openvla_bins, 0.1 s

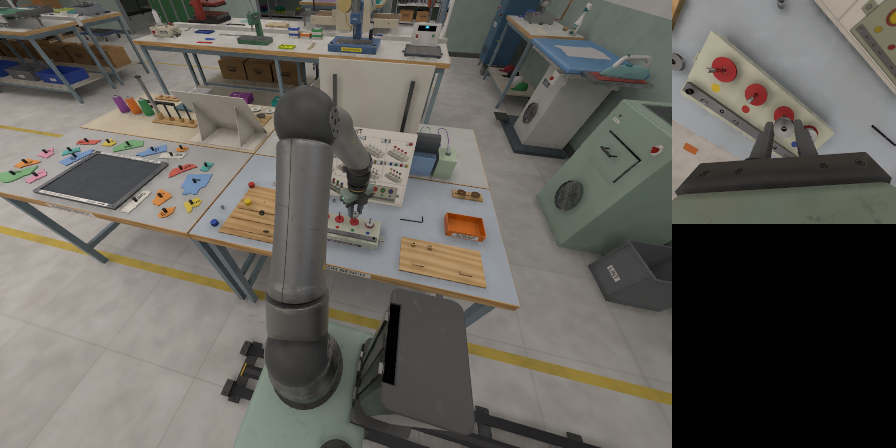R 72 -42 871, 0 64 77, 86 -39 33, 29. Base. Camera 736, 0 -64 -77

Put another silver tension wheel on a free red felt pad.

128 129 130 128 128 128 51 128 128 128
